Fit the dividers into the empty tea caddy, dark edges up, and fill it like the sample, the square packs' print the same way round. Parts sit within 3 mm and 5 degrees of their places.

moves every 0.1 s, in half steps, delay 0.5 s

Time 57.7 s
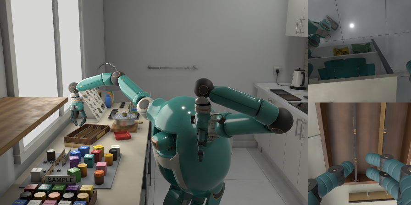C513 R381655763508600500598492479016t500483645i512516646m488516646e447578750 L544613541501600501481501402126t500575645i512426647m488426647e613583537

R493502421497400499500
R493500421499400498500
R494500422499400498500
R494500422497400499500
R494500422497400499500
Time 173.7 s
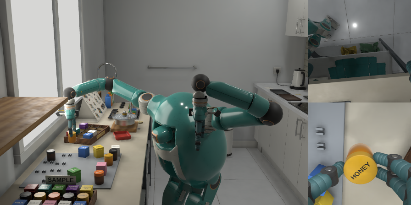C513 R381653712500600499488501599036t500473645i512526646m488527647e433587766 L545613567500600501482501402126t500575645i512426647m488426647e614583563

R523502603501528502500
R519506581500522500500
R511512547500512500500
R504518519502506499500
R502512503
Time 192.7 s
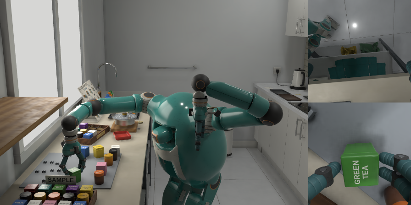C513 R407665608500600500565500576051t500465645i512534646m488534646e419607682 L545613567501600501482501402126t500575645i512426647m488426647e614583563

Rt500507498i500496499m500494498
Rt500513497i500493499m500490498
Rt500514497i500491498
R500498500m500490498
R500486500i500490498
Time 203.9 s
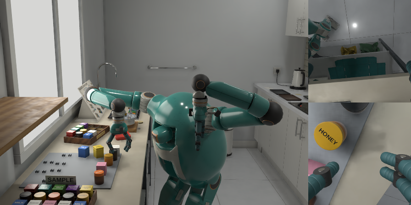C513 R456656653500600500589500545057t500463645i512536646m488536646e412595714 L545613567501600501482501402126t500575645i512426647m488426647e614583563

B502491435
B502492443
B502493457
B502496474
hold
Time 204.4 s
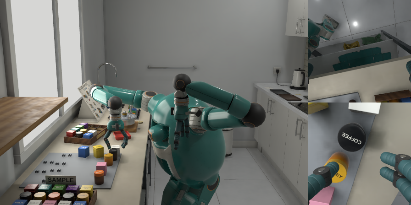C513 R450656669500600500595500530057t500463645i512536646m488536646e417595736 L524613570501600501466501406126t500575645i512426647m488426647e591583555

hold
hold
hold
hold
hold
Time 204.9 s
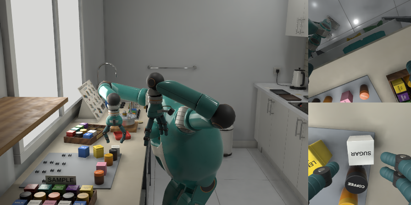C513 R447656688500600500599500513057t500463645i512536646m488536646e426595761 L501613577501600500450501413126t500575645i512426647m488426647e564583550

hold
R502508503
R502518508
R502526508
R502532503
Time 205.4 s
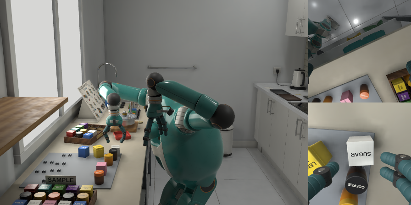C513 R447656689500600500599500512057t500463645i512536646m488536646e426595760 L501613577501600500449501414126t500575645i512426647m488426647e564583550

R500534500
R500532500
R500524500
R500516500
hold
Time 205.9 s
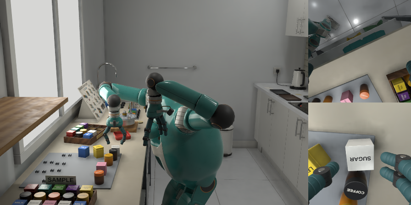C513 R447659690500600500599500512057t500463645i512536646m488536646e426597762 L501613577501600500449501414126t500575645i512426647m488426647e564583550

hold
hold
Rt500505500i500495500m500495500
hold
Rt500505500m500495500
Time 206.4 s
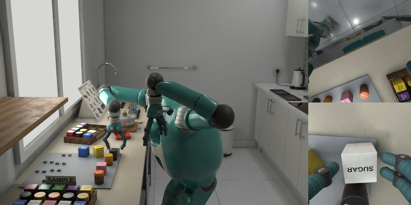C513 R447666690500600500599500512057t500463645i512536646m488536646e426601761 L501613577501600500449501414126t500575645i512426647m488426647e564583550

Rt500505500i500495500m500495500
Rt500505500i500496500m500495500
Rt500505500i500495500m500495500
Rt500501500i500496500m500499500
Rt500503500i500499500m500498500
Rt500506498i500497499m500496499
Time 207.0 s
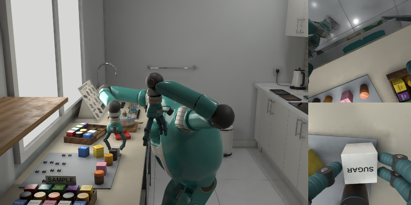C513 R447667690500600500599500512048t500467645i512532646m488532646e426601761 L501613577501600500449501414126t500575645i512426647m488426647e564583550

Rt500510498i500495499m500493499
R500492500i500494499
R501478502t500509498i500493499m500492498
R501456502
R501434502
R491434512500508500500
R478456534500522500500
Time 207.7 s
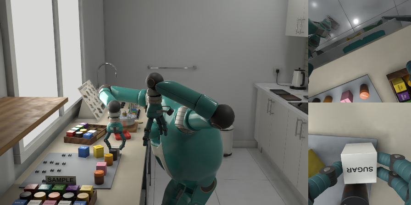C513 R447666690500600500599500512041t500471645i512529646m488529647e426601761 L501613577501600500449501414126t500575645i512426647m488426647e564583550

R460480563500538500500e541478578
R445494588500554500500e559482598
R437498606502564499500e574484607
R439498614502568499500e582484598
R441498618502570499500
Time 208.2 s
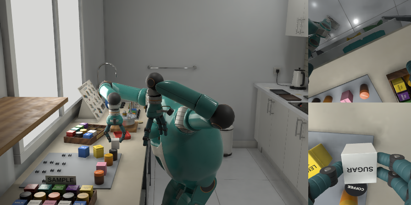C513 R447654691500600500599500510040t500471645i512529647m488528647e427595763 L501613577501600500449501414126t500575645i512426647m488426647e564583550

R445496616501568502500
R448498621503568501500
R453496622503568501500
R458496622501568502500
R462496622501566502500
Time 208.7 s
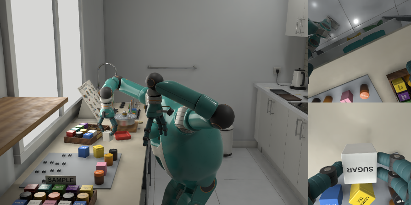C513 R432652714501600500592499461040t500471645i512529647m488528647e444590788 L501613577501600501449501414126t500575645i512426647m488426647e564583550

R467496623502566499500
R472498623502568499500
R475498623501566502500e545492513
R482496619501562502500
R487496598500552500500
